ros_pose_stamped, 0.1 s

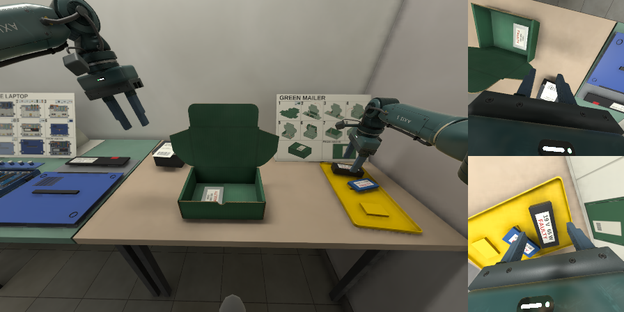R 610 -452 66, 7 1 -100, 96 -28 6, 79. L 508 254 262, 0 -21 -98, 2 98 -21, 40. Base. Camera 118 0 406, 84 -1 -54, -1 -100 0
right_pose: {position: {x: 0.6102, y: -0.4523, z: 0.0660}, orientation: {x: 0.800, y: 0.599, z: 0.032, w: 0.016}}
right_gripper: {position: 0.0793}
left_pose: {position: {x: 0.5081, y: 0.2536, z: 0.2623}, orientation: {x: -0.011, y: -0.994, z: 0.107, w: 0.000}}
left_gripper: {position: 0.0403}
base: {forward: 0.0000, left: 0.0000, turn_left: 0.000}

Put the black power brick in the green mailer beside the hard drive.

right_pose: {position: {x: 0.6116, y: -0.4547, z: 0.0358}, orientation: {x: 0.800, y: 0.599, z: 0.033, w: 0.016}}
right_gripper: {position: 0.0664}
left_pose: {position: {x: 0.5083, y: 0.2534, z: 0.2623}, orientation: {x: -0.011, y: -0.994, z: 0.107, w: 0.001}}
base: {forward: 0.0001, left: 0.0000, turn_left: 0.000}
